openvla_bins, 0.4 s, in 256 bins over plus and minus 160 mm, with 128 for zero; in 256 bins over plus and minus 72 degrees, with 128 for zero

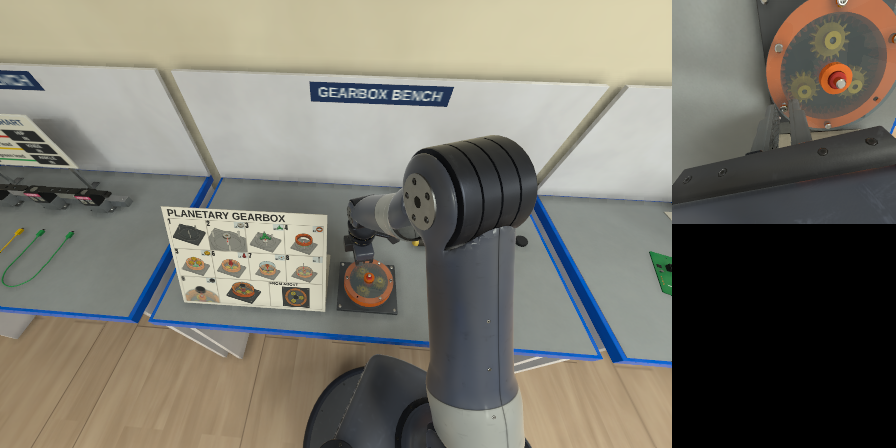R 66 106 766, 0 60 80, 14 79 -59, 15. Base. Camera 751, 0 -61 -80

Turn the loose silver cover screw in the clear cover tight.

128 128 127 129 76 60 34 128 128 128
